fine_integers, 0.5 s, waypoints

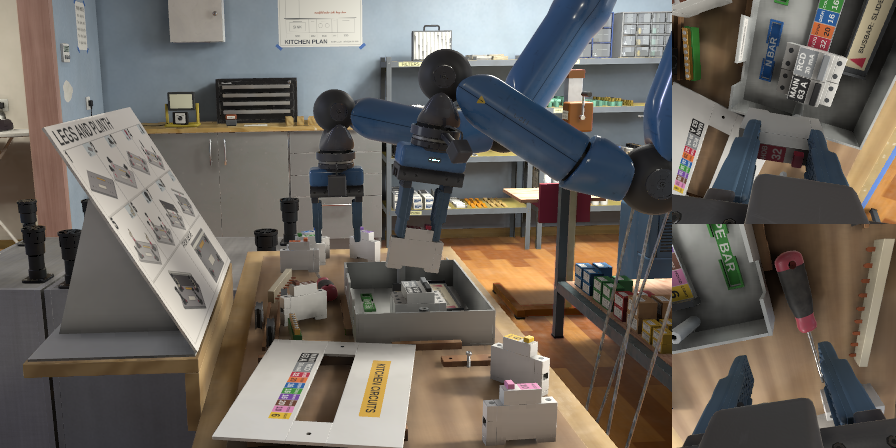R 584 -140 114, -1 0 -100, 100 -3 -1, 59. L 480 125 178, 16 -3 -99, -99 -5 -16, 41. Base. Camera 652 1203 414, -5 -98 -20, -100 5 -1
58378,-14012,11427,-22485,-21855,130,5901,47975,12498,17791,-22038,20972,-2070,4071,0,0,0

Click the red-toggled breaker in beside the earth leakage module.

64161,-24844,11264,-22205,-22327,225,5901,48009,3330,13473,-22105,22193,-364,3105,-10,5,-3
